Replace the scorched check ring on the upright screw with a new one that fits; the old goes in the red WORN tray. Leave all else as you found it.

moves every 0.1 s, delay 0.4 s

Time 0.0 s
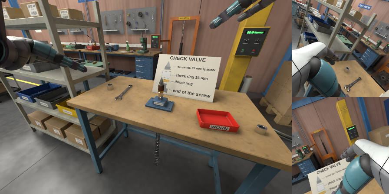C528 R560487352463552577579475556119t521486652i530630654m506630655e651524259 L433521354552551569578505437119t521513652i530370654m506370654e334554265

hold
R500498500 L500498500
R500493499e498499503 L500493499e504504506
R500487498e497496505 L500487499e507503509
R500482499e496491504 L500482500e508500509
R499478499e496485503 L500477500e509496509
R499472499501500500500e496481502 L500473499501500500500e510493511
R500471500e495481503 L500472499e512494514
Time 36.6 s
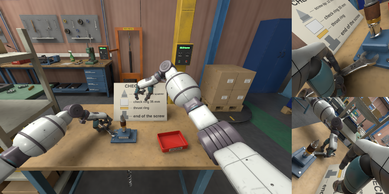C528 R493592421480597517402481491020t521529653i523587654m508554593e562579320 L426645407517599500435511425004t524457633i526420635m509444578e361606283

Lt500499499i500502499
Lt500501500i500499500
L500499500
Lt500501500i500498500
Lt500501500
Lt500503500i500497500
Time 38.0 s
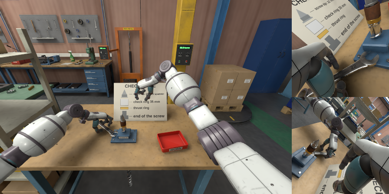C528 R493592421480597517402481491020t521529653i523587654m508554593e562579320 L426645407517599500435511425023t524471634i525410636m509445586e361606283

Lm500500501
L500498500
L500497500
L500497500
L500498500
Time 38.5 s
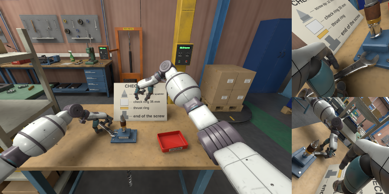C528 R493592421480597517402481491020t521529653i523587654m508554593e562579320 L426645407517599500435511425023t524472633i525411636m509446592e361606283

hold
hold
hold
L500500500500500501500
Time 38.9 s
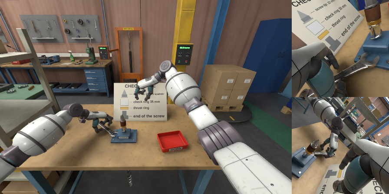C528 R493592421480597517402481491020t521529653i523587654m508554593e562579320 L426644407517599500435512425023t524472633i525411636m509446593e361606283

L500500500499500503500
L500501500499499504500
L500501501499499505500
L500501501499499505500
L500500501499499505500
L500502500498499504500
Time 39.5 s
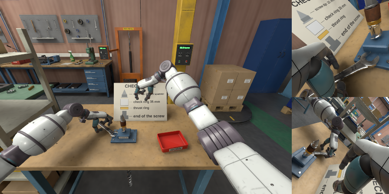C528 R493592421480597517402482491020t521529653i523587654m508554593e562579320 L426644407515599500435510425023t524472633i525411636m509446593e361605284

L500503500
L501504500500500501500
L500505500
L500504500
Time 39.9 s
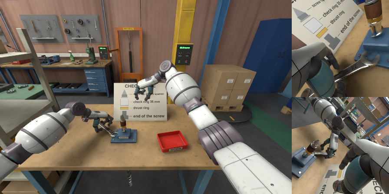C528 R493592421480597517402482491020t521529653i523587654m508554593e562579320 L425645407509600498436505424023t524472633i525411636m509446593e361604286

L500504500
L500505500
L500505500
L500505500
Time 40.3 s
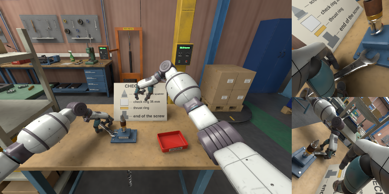C528 R493592421480597517402482491020t521529653i523587654m508554593e562579320 L425646407507600498436502423023t524472633i525411636m509446593e362604286

L500505500
L500505500
L500500500
hold
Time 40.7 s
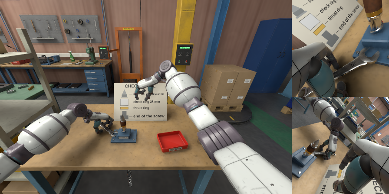C528 R493592421480597517402481491020t521529653i523587654m508554593e562579320 L425648407507600498436502423023t524472633i525411636m509446593e362605286

hold
hold
hold
hold
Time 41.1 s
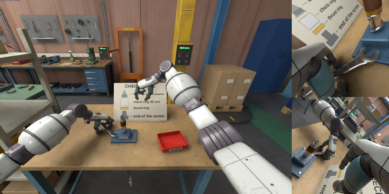C528 R492592421480597517402481491020t521529653i523587654m508554593e562579320 L425648407506600498436502423023t524472633i525411635m509446593e362605286

L500499500
Lt500498500i500502500
Lt500495500i501505500
Li501505500
Li501505500
Li500505500
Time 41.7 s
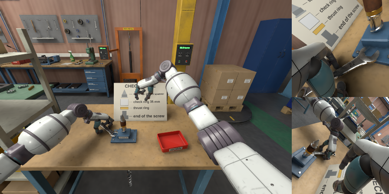C528 R493592421480597517402481491020t521529653i523587654m508554593e562579320 L425648407506600498436502423023t524472633i525411635m509446593e362605286

Lt500499500i500505500
Lt500498500i500505500
Lt500497500i500499500
Lt500496500
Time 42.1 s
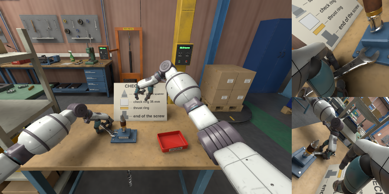C528 R493592421480597517402481491020t521529653i523587654m508554593e562579320 L425648407507600498436502423016t524468633i526416635m509446593e362605286

Lt500496500
Lt500497500
Lt500502500i500501500
Lt500499499i500504499m500500499
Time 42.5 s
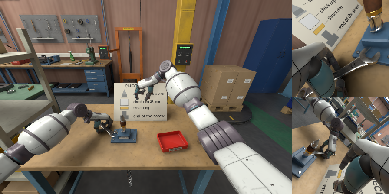C528 R493592421480597517402481491020t521529653i523587654m508554593e562579320 L425648407507600498436502423011t525465633i526421636m509446593e362605286

Lt500495497i501507497m500500496
Lt501490496i502510496
Lt501490496i502509496m500500496
L500499500m500500496
L500498500i501509497m500500496
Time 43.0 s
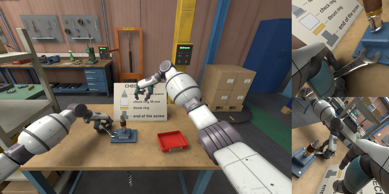C528 R493592421480597517402481491020t521529653i523587654m508554593e562579320 L425648407507600498436502423009t524463633i526421635m509446592e362605286

Lt501491496m500500496
L500497500i501510496m500500496
Lm500500496
L500497500
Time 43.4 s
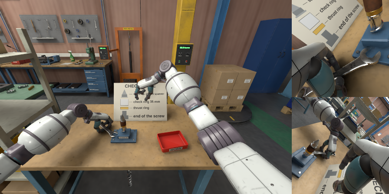C528 R493592421480597517402482491020t521529653i523587654m508554593e562579320 L425648407507600498436502423006t525460632i527423634m509446586e362605286

Lm500499497
L500497500
L500496500
L500493500
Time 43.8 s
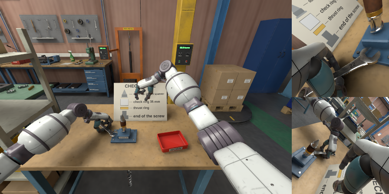C528 R493592421480597517402482491020t521529653i523587654m508554593e562579320 L425648407507600498436502423006t525460632i526423635m509446581e362605286

L500491500
L500490500
L500490500
L500493500
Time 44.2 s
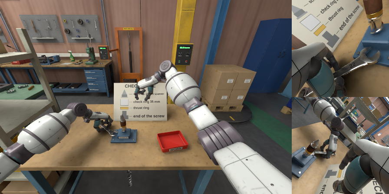C528 R493592421480597517402482491020t521529653i523587654m508554593e562579320 L425647407507600498436502423006t525460632i526423635m509445579e362604286

hold
hold
L500490500
L500478501
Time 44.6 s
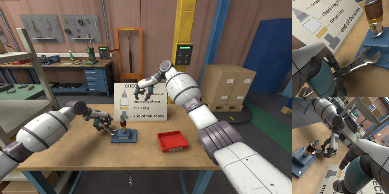C528 R493592421480597517402481491020t521529653i523587654m508554593e562579320 L425643407506600498436502423006t525460632i526423635m509445579e361603286

L502464503501501500500
L505457505501501501500
L506450508501502502500
L507449510501502502500
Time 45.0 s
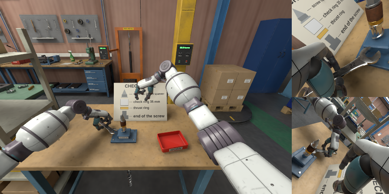C528 R493592421480597517402482491020t521529653i523587654m508554593e562579319 L425641407507600498436503423006t525460632i526423635m509445579e361603286

L507450510502503501500
L507454509502503501500
L506463509502502501500
L507475508501502502500
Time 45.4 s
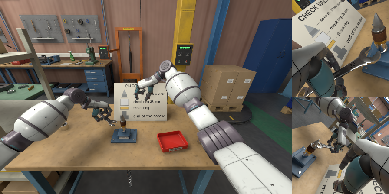C528 R493592421480597517402482491020t521529653i523587654m508554593e562579320 L427623410505600499434503425006t525460632i526423635m509445579e362598291

L512490503
L516500497501501501500
L516505494
L512503493
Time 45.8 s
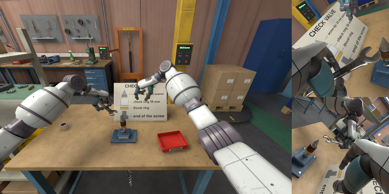C528 R493592421480597517402482491020t521529653i523587654m508554593e562579320 L429606414503600502432504427006t525460632i526423635m509445579e365592299

hold
L502500498
hold
hold
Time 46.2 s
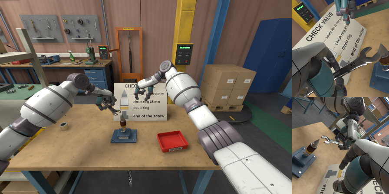C528 R493592421480597517402481491020t521529653i523587654m508554593e562579320 L435606413502600503431503428006t525460632i526423635m509445579e367592301

L505502498
L511504495499500500500e500500500
L514505493
L513505493
L509508495
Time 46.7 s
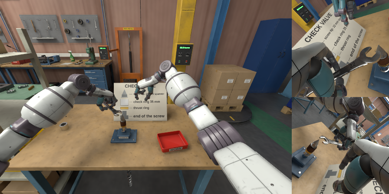C528 R493592421480597517402482491020t521529653i523587654m508554593e562579320 L436606412502600503431503428006t525460632i526423635m509445579e367592300

L506509497
L504506501
L504503502
L501502501
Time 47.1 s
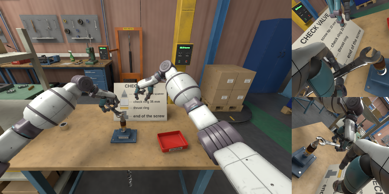C528 R493592421480597517402481491020t521529653i523587654m508554593e562579320 L441608410502600502431503428006t525460632i526423635m509445579e367593300

L498502498
L495502495
L495502495
L498502499
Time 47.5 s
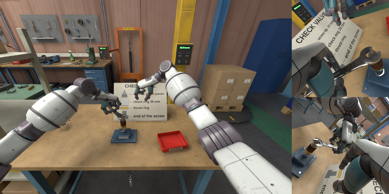C528 R493592421480597517402482491020t521529653i523587654m508554593e562579320 L443612409502600502431503428006t524461632i526423635m509445579e368594300

L502502503500500501500
L505502505
L505502504501500502500
L502502500502500502500
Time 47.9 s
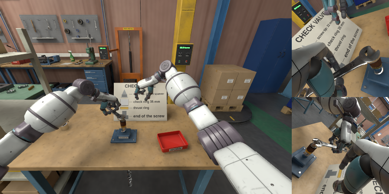C528 R493592421480597517402481491020t521529653i523587654m508554593e562579320 L442613408502600502431503428006t525461632i526423635m509445579e367595299

L498501497
L495501495502500501500t502491497i502510495
L495501495502500501500
L499501498502500502500
